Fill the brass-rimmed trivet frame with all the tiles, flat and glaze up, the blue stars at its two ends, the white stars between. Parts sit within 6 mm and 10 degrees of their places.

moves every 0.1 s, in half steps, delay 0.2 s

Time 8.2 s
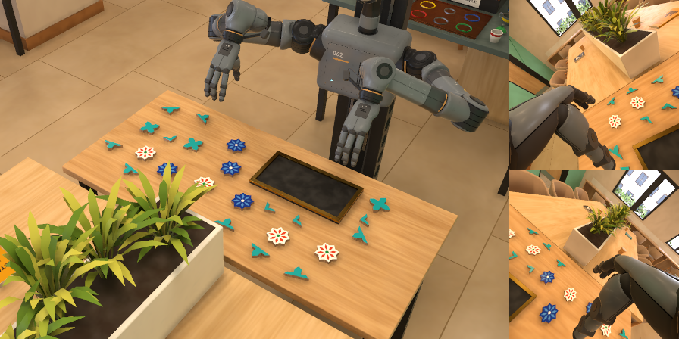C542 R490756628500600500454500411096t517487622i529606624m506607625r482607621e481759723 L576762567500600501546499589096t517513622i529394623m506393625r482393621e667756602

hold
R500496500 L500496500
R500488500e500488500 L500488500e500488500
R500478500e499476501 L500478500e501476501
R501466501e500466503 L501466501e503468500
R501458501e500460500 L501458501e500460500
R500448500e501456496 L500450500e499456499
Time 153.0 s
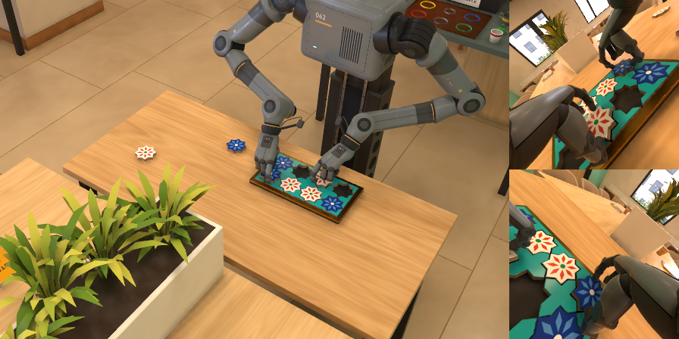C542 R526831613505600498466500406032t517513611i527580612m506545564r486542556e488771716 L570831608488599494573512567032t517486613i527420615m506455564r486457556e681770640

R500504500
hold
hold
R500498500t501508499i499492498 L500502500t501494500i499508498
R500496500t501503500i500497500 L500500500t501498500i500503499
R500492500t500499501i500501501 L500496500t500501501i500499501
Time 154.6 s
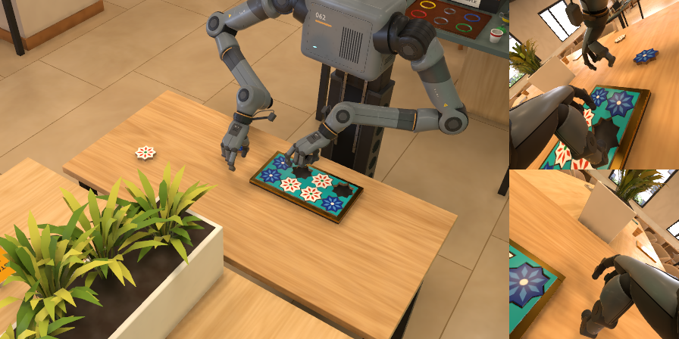C542 R495825621503600498443500418039t516508617i527584617m506544573r487540565e481759727 L549825621491600498592509539038t517491616i527416618m506456573r487460565e667779627

R378500534502530501500e487464518 L414500552501538496500m500500501
R378498534500530503500e486466512 L414500552501538496500
R378498534500530503500e490474507 L414498552501538496500
R379498532502528501500e492480504 L415498550500540497500
R378500534502528501500e492484497 L415500550500540497500
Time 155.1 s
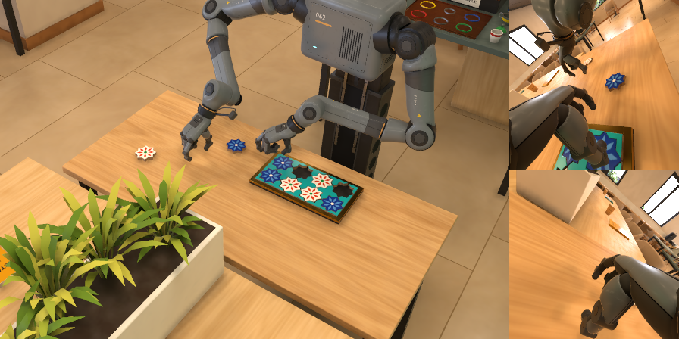C542 R462825631502600499422500437039t516508617i527584617m506544575r487540566e478749733 L525825635495600501600505503039t517491616i527416618m506456575r487460566e641786614

R381506533500530503500e494494491 L414508552500538497500
R382512534500530503500e493502483 L417516551500536497500
R399516529502524501500 L427520544500532497500
R418514523502520501500 L441518534498526499500
R448512515500512503500 L463514521500516500500
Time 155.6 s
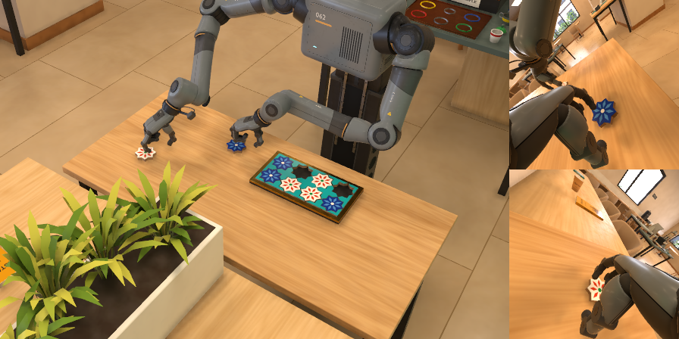C542 R428827640501600499408500460039t516508617i527584617m506544575r487540566e476746732 L502828650500600500594501466039t517491616i527416618m506456575r487460566e611783608

R475508507500506503500 L483510510502508501500
R493502503 L495506504
hold
R500500500 L500502500500500500500
hold
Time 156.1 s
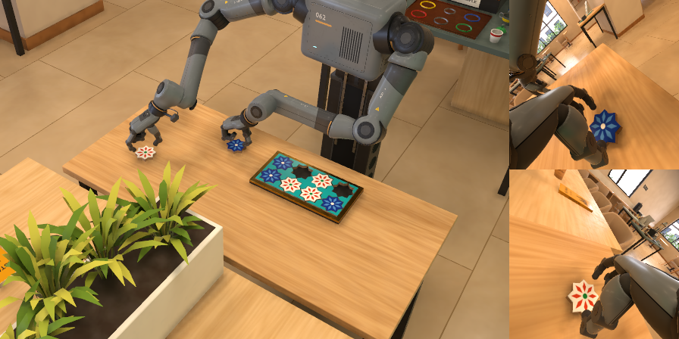C542 R418830642500600500405500468039t516508617i527584617m506544575r487540566e475748728 L495831654500600500590500456039t517491616i527416618m506456575r487460566e599780609

hold
hold
R502510501 L502506501
R500520500 L503512502
R500522500 L502516504
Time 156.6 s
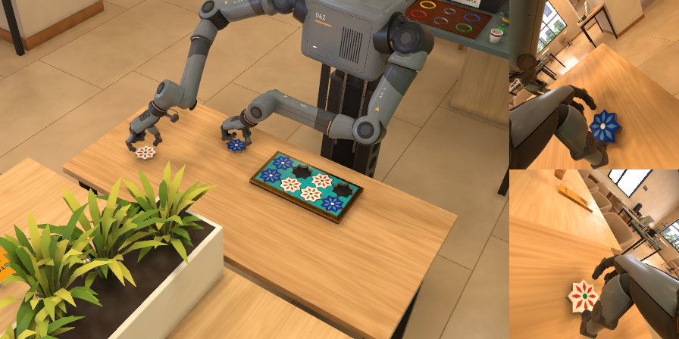C542 R418830642500600500405500468039t516508617i527584617m506544575r487540566e475748728 L495831654500600500590500456039t517491616i527416618m506456575r487460566e599780610

R500520500 L500516503
R500516500 L500516500
R500512500 L500514500
R502510501 L500508500
R502506501 L500504500
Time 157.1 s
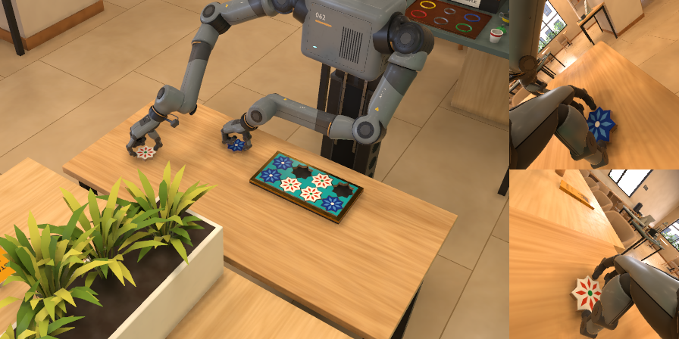C542 R418835642500600500405500468039t516508617i527584617m506544575r487540566e476751727 L496836654500600500590500456039t517491616i527416618m506456575r487460566e600780611

R500502500
L500502500
hold
Lt501501500
Rt501502496i500497496 Lt501498496i500503496
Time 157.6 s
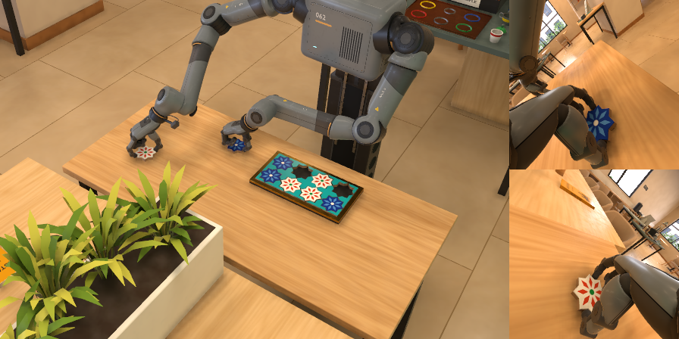C542 R418837642500600500405500468039t516508617i527584617m506544575r487540566e477752726 L495837654500600500590500456039t517491616i527416618m506456575r487460566e600781611

Rt501508491i500492492 Lt501492491i500508491
Rt501505498i500499500 Lt500495498i500502499
Rt500504503i500497503m500500499r500500499 Lt500496502i500503502m500500498r500500499
Rt500501505m500500497r500500497 Lt500494504i499508503m500500497r500500497
Rt500502500i500494498 Lt501491502i499512499
Rt500503498m500500497r500500497 L500502500t501491500i499512498m500500497r500500497
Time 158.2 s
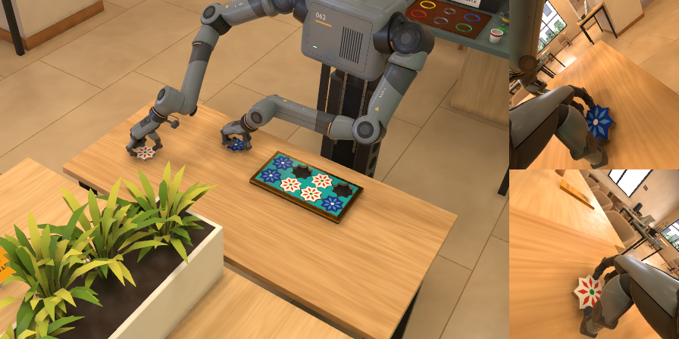C542 R418836642500600500405500468033t517513613i527581615m506544575r487540566e477752727 L495836654500600500590500456034t517488612i527417615m506456575r487460566e600781611

Rm500500498 Lt501491499i499511497m500500497r500500497
R502502501i500497499m500500498 L501502498t501490498m500500497
R502496501 L501496498m500500497r500500497
R503488500 L502488497m500500497
R515470496500496500500r500501499 L510470493500496500500m500500497r500499497
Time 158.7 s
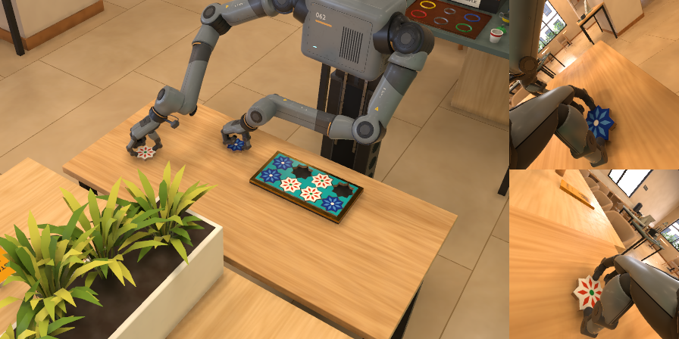C542 R418836642500600500405500468033t517512613i527579614m506544570r487540563e477752727 L495836655500600500590500456033t516487614i527420616m506456570r487460561e599780611

R535452493500488500500t501504500i500497499m500500499 L522452486500490500500
R567452489500476500500i500496499r500501498e494458533 L546452474502482501500t502491499m500500497r500499498
R596462482500464500500t501505499i500495498m500500498 L567464461502476501500
R614480478500458500500t501506499i500494498m500500498r500500498 L578480452500472500500
R621494475501456498500t501507499m500500498 L580492449500468500500m500499499r500499499
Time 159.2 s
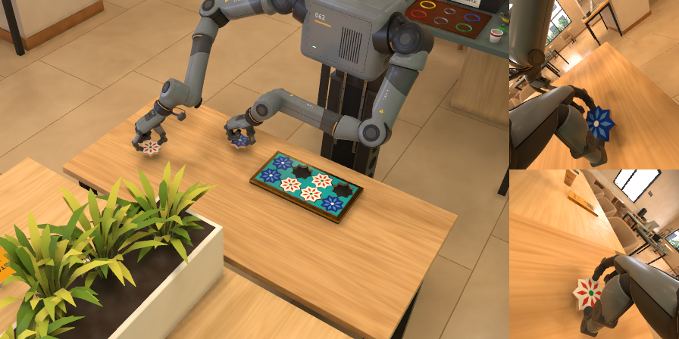C542 R426828641500600500409500459032t517513613i527579614m506544569r487541561e476746732 L501828651500600500593500463032t516487614i527421615m506456566r487459558e606782608

R622500476501456498500t501508498i500493498m500500498r500500498 L581500447500468500500
R622502476501456498500t501509498i500492498m500500498r500501498e503498507 L583502449498468499500
R622500476500456500500i500491498m500501498e502502501 L583502449498468499500
R622500476500456500500t501510498m500501498r500501499e501506498 L583500449501468498500
R622502476500454497500 L583500449501468498500
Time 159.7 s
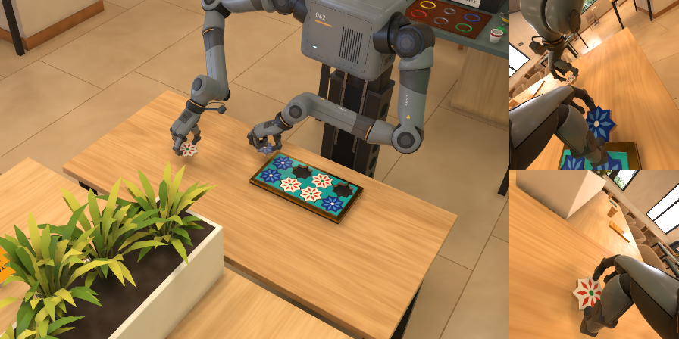C542 R459825635500600500433500426032t517513613i527579613m506544566r487542558e477743737 L523825637499600500600501491033t516487614i527421615m506455563r486458557e632785609

R621502475500454497500 L580502449498468499500
R622500476501456498500 L580502449498468499500
R622500476501456498500 L583500449500468500500t502490498r500499500e584466520
R622500476500456500500 L583500449500468500500
R622500476500456500500 L581500447500468500500
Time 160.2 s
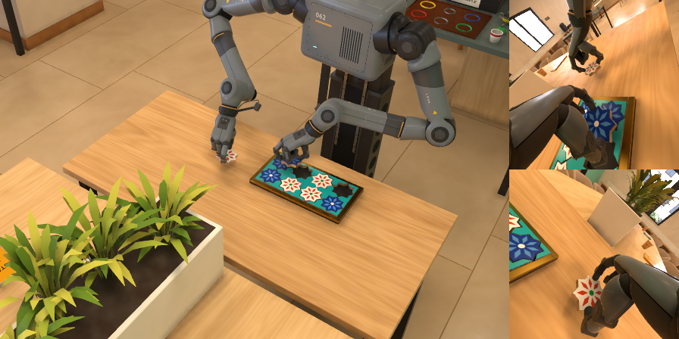C542 R492825629500600500470500405032t516513613i527579613m506545564r486543558e478747735 L545825623500600500598500522033t516487614i527421615m506455563r486458556e658780615

R622500476500456497500e499532450 L580502449498468499500
R621500475500456497500 L580502449498468499500
R619504477501456498500 L580506449500470500500
R618508478501458498500 L579512451500470500500
R604508481501462498500 L570514456498472499500
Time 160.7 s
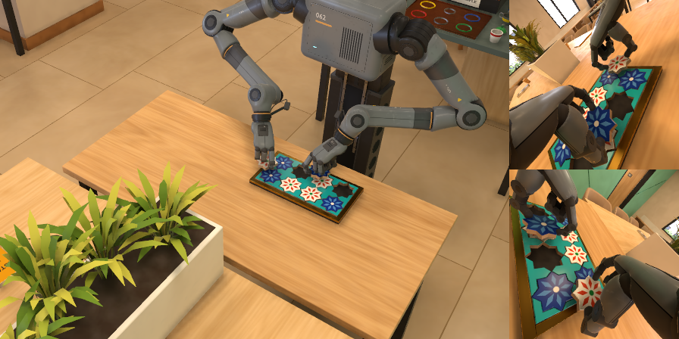C542 R526825622500600500512500401032t516513613i527579613m506545564r486543558e478757722 L568825608500600500586500551033t517487614i527421615m506455563r486457556e679768622

R582508485500470500500 L554514465498478499500e528468520
R551506490500480500500 L535512478501486498500e516480509
R526506494500490497500 L518508488501492498500e507492507
R511502498500496497500 L506502495
L500500500498500499500
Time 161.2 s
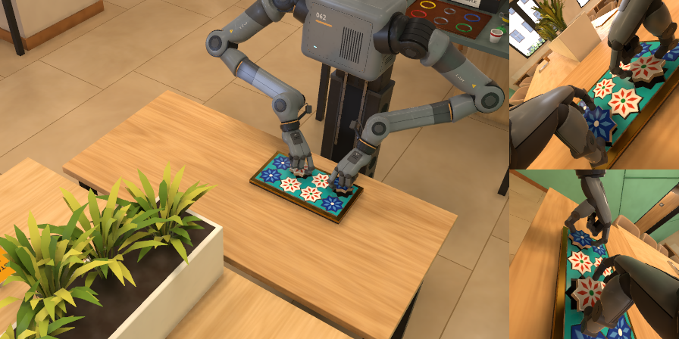C542 R551827618499600500543501410032t516513613i527579613m506545564r486543558e482766706 L585828598500600501573500568033t517487614i527421615m506455563r486457556e689758628

hold
hold
hold
R499500502501502496500 L500500497508500496500
R497502505503502492500 L498502496515498489500
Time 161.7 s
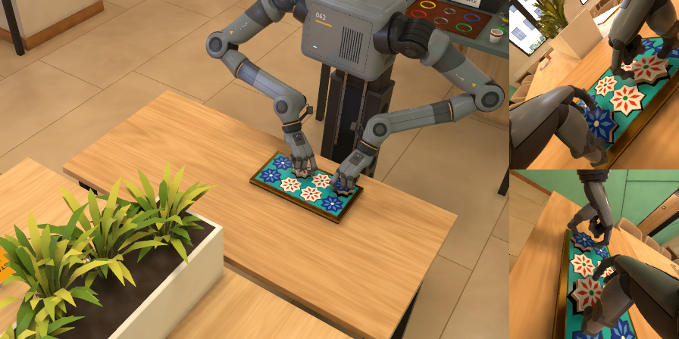C542 R553828617500600500544500410032t516513613i527579613m506545564r486543558e482766705 L586829597500600500572500569033t517487614i527421615m506455563r486457556e689758629

R498502503502500494500 L496504495514500490500
R499504502502500497500 L497506498
R500506500501500498500 L500506500501500498500
R502508501 L502506501
R502510501 L502508501
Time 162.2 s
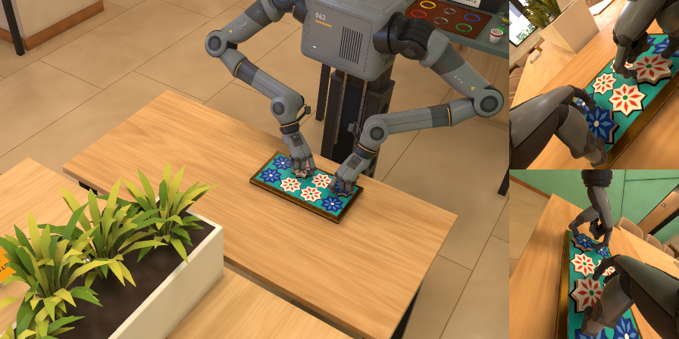C542 R552829618504600502544500410032t516513613i527579613m506545564r486543558e482765706 L585830597506599509572490569033t517487614i527421615m506455563r486457556e687759623

R500510500 L500508500
R500508500
R500506500 L500504500
hold
hold
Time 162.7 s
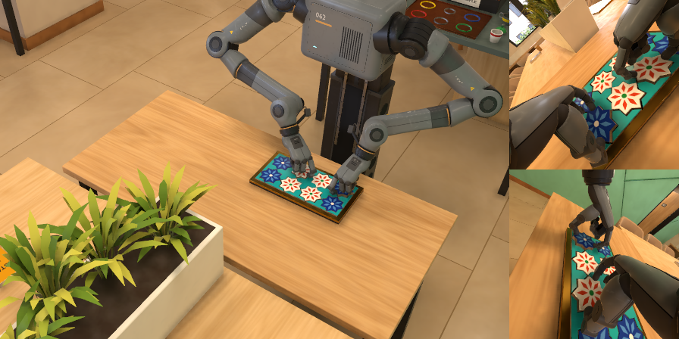C542 R553831618505600502544500410032t516513613i527579613m506545564r486543558e482766707 L585831597506599509572490569033t517488614i527422615m506455563r486457556e686759624

hold
Rt501505500i500495499 Lt501494499i499504499
R500496500t501500500i500499500 L502500501t500499500i500500501
R500492500t500499502i500501502 L502496501t500501502i500499502
R497488500i500502503 L501490498i500499503
R485482504500504500500t499498502i500503503m500500502r500499501 L503480492500498500500
R467476508500512500500t500496503i500504503m500499505r500499505 L507472483t500503503i500496504m500501504r500501503
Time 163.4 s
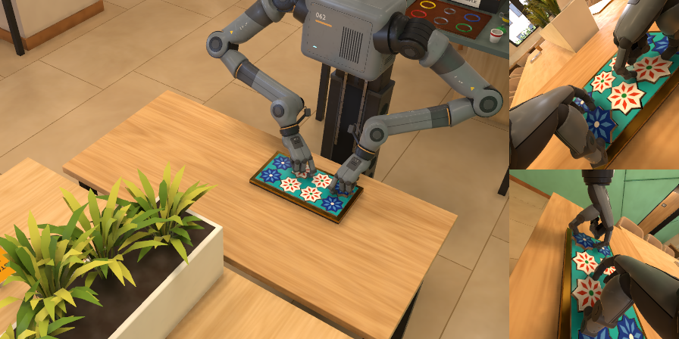C542 R553830618505600502544499410032t517513613i527579614m506545564r486543558e482766707 L585831597506599509572490569034t516488615i527421615m506455563r486457556e687759624

R438476518499522502500t500493507i500506508m500500506r500498506e480470545 L514474466499494502500t500507507i501490508m500502507r500501505
R413476526500530503500t501490508i501510508m500500506r500499506 L522476452496492502500t500512507i501487507m500502507r500501505
R396470529500534503500m500500505r500499504 L525468444496490502500m500500506r500501505
R390462530499538502500t501495502i501505501m500499504r500500503 L527460441496490502500m500499505r500501505
R389458532499538502500i500502500 L528456439496490502500i500499500r500501504e517450480
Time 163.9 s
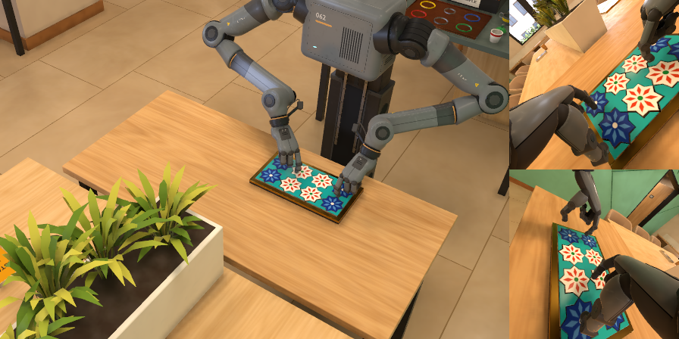C542 R540824622504600501529500404045t516505621i527589624m506545570r487541563e478759716 L589825590505600508569491572046t516496622i528410624m506457570r487458561e689754621

R390458530500536503500t500498500r500500501 L528458439496488502500r500501503
R404464525502532501500t500498500m500500501 L524464446496490502500
R425472520502526501500 L519470459497494500500t501501500
R451482514500518503500 L513480475497496500500
R474490509499510502500 L506490485
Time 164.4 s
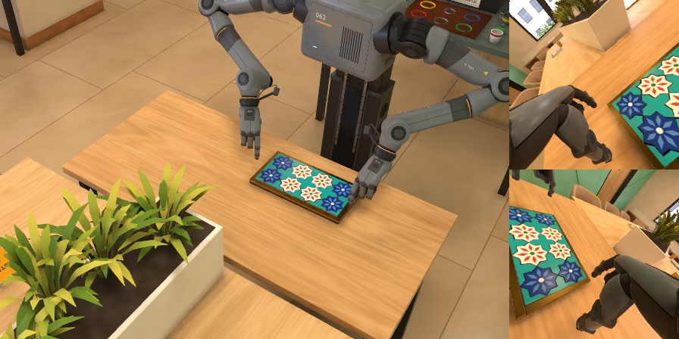C542 R510814630503600500495500400053t517499623i528594625m506544574r487541566e475741734 L596814573502600505561495579054t516501624i528406625m506456574r487460567e693742617

R490496503 L503496492498498499500
R497500500
hold
hold
hold
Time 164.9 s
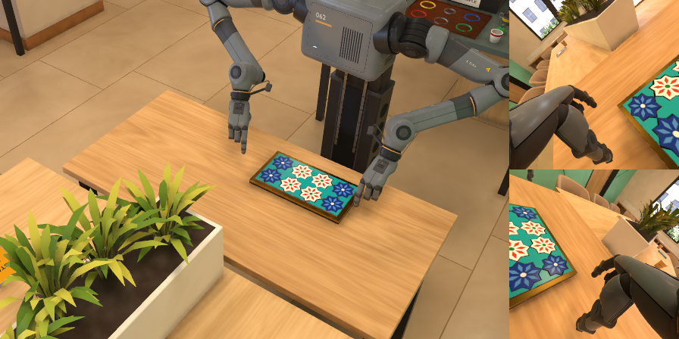C542 R503811632502600499486499401053t517499623i528594625m506544575r487540566e474736737 L598811569502600504560496580055t517502624i528406625m506456574r487460567e694740617

hold
hold
hold
hold
hold
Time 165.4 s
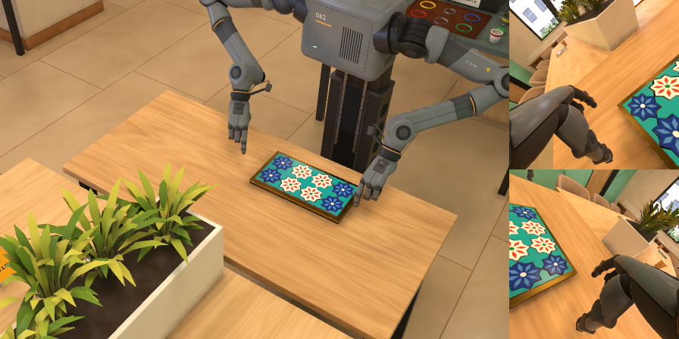C542 R503811632502600499487500401053t517499623i528594625m506544575r487540566e474736737 L598811569502600503560496580055t517502624i528406625m506456574r487460567e694740617

hold
hold
hold
hold
hold
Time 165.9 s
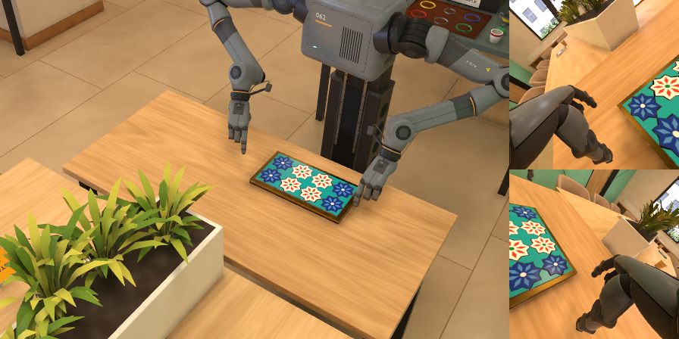C542 R503811632502600499487500401053t517499623i528594625m506544575r487540566e474736737 L598811569502600503560496580055t517502624i528406625m506456574r487460567e694740617

done
